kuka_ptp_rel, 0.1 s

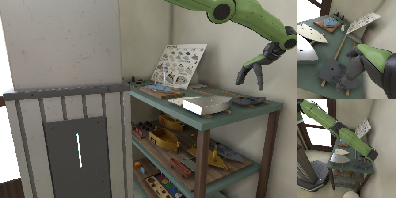R joints -54 68 17 81 66, 36 -706 887, 2 7 -100, 99 10 3, 96, tips 15 -12 123, 21 103 125, 4 106 125, -12 106 122. Torso joints 736. Base. Camera -619 -28 1050, 92 -30 -26, -32 -95 -1

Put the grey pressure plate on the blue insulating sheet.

PTP_REL {A1 0.00, A2 0.03, A3 -0.13, A4 0.19, A5 0.02}
SET_torso({t1 -8.8})
